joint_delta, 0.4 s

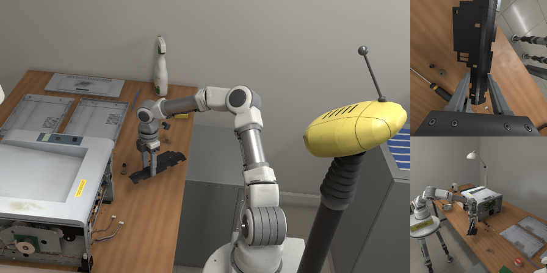R joints -100 -54 -126 89 -46 65 -59, 389 -386 88, -3 4 -100, -70 72 5, 39. Torso joints 218. Camera 206 837 1180, 0 -80 -60, -99 -6 8

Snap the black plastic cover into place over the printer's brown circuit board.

R492515485513550504658490
